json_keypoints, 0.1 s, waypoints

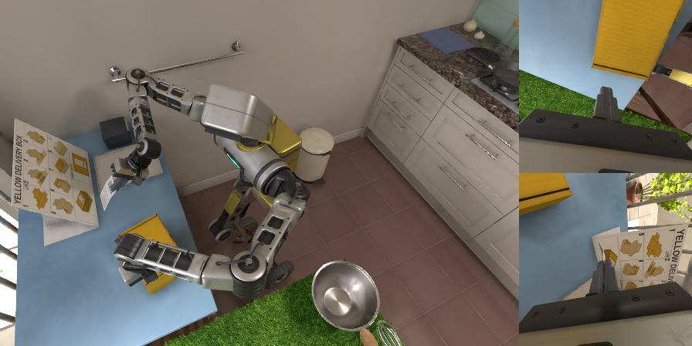R 467 -229 181, 72 -18 -67, 66 -8 74, 0. L 497 132 163, 0 0 -100, -100 0 0, 0. Base. Camera 438 531 1057, -38 -46 -80, -80 61 3
{"right": {"points": [380.0, -207.5, 260.6, 460.1, -227.8, 173.0, 473.6, -229.5, 188.1]}, "left": {"points": [496.8, 131.9, 283.5, 487.1, 131.7, 163.5, 507.1, 131.6, 163.5]}, "base": [0.0, 0.0, 0.000]}

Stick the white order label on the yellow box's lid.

{"right": {"points": [354.4, -104.9, 250.0, 441.8, -117.5, 168.1, 455.0, -116.1, 184.6]}, "left": {"points": [496.7, 132.8, 283.5, 486.7, 132.2, 163.5, 506.7, 132.2, 163.6]}, "base": [-0.4, 0.0, 0.000]}
